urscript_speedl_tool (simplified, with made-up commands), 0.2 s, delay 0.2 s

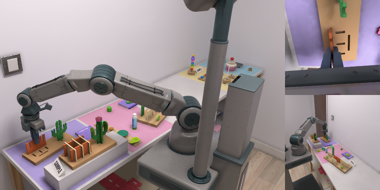R -471 765 1040, 0 100 0, 81 0 -58, 4. Base. Camera 831, 1 45 90, 100 -2 0

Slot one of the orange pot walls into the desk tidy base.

speedl(in_tool([0.000, 0.000, 0.000, 0.00, 0.00, 0.00]), a=5)
rq_move(211)
set_base([0.000, 0.000, 0.00])
